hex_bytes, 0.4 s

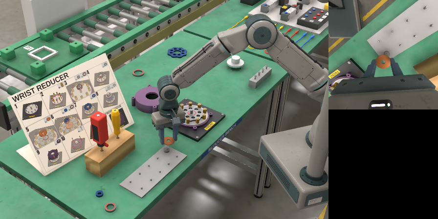R 10 1099 1315, 0 100 0, -92 0 -39, 41. Base. Camera 1152, 0 59 81, 100 0 0

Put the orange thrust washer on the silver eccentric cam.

5344B56C2800800800B90800800800
